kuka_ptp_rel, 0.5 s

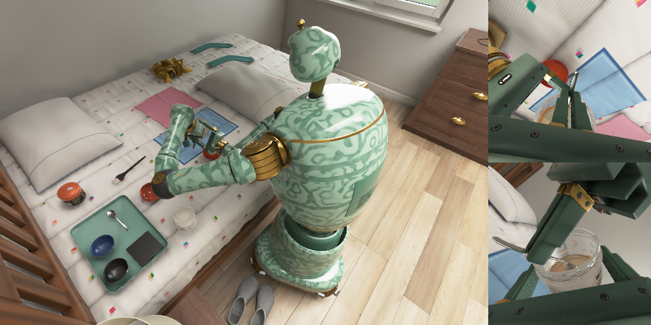R joints 74 -15 -106 64 -18 -96 -106, 603 188 161, 95 24 21, -9 -44 90, 92. L joints 75 53 -55 110 105 -100 28, 574 227 148, 19 -26 -94, 79 62 -1, 7. Torso joints 125. Base. Camera -158 587 923, 48 -44 -76, -65 -76 2

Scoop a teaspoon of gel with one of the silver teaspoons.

R: PTP_REL {A1 -0.14, A2 -0.12, A3 -0.13, A4 -0.43, A5 -0.07, A6 0.18, A7 0.22}
R: GRIP(69.4)
L: PTP_REL {A1 -8.29, A2 6.99, A3 7.57, A4 4.92, A5 -1.30, A6 9.06, A7 -7.37}
L: GRIP(0.1)
SET_torso({t1 1.1})
